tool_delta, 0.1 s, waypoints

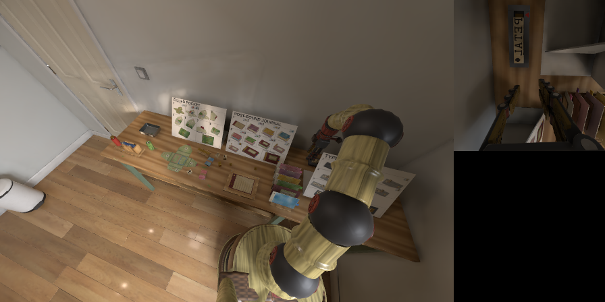R 533 799 550, 1 100 0, -24 0 -97, 45. Base. Camera 928, 0 81 58, 100 0 0

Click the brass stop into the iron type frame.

R385548465500499482500 B500500500
